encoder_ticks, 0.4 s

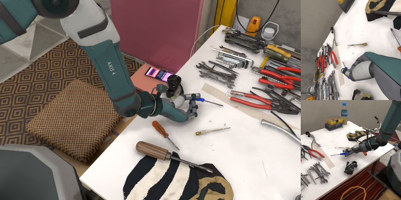R joints 34 66 103 -50 126, 607 -347 445, 99 -8 -9, -12 -70 -70, 0, tips 37 47 121, 19 59 107, 5 48 121. Torso joints 286. Camera 80 -556 1086, 53 37 -76, 58 -82 0
2435,2797,3223,1484,3479,0,37,47,121,19,59,107,5,48,121,286

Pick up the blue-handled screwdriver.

2449,2786,3230,1507,3438,0,37,47,121,18,59,107,5,48,120,286
